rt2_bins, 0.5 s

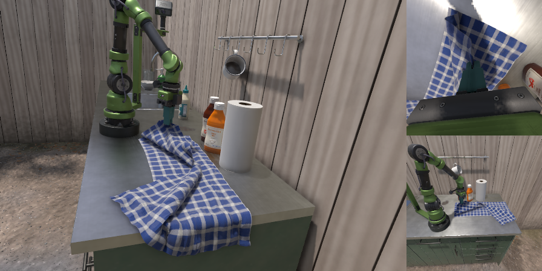R 243 -58 103, -3 1 -100, 32 95 0, 3. Camera 561 -962 385, -17 93 -32, 97 22 11

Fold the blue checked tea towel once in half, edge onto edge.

0 157 189 80 126 124 152 247
